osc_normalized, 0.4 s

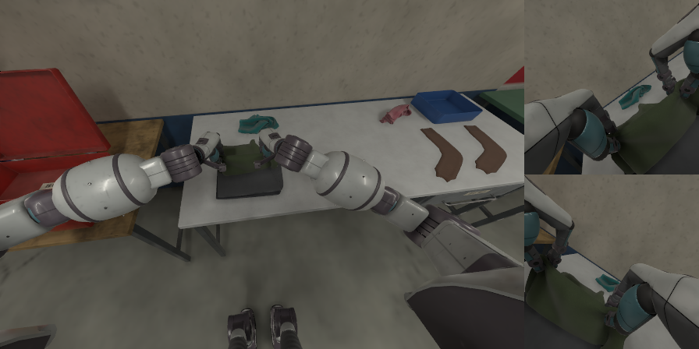R 648 -67 953, 31 9 -95, 94 15 32, 3, tips 21 43 153, 30 65 156, 5 67 154. L 646 119 955, 32 -9 -94, -94 13 -33, 4, tips 22 -41 154, 30 -65 156, 6 -66 153. Base. Head -6 54. Camera 157 -7 1486, 58 -6 -81, -10 -100 0

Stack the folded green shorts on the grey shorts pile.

[-0.123, 0.000, -0.114, -0.005, -0.061, -0.002, 1.00, 0.000, 0.000, 0.000, 0.000, 0.000, 0.000, 0.000, 0.000, 0.000, -0.118, 0.002, -0.115, 0.004, -0.066, 0.001, 0.99, 0.000, 0.000, 0.000, 0.000, 0.000, 0.000, 0.000, 0.000, 0.000, 0.000, 0.000, 0.000, 0.000, 0.000]
